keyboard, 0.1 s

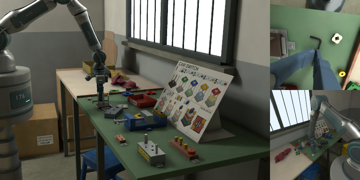R -197 492 1677, 1 100 0, -19 0 98, 4. Base. Camera 509, 0 25 97, 100 -1 0

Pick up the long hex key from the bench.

> a14 s5 q3 z3
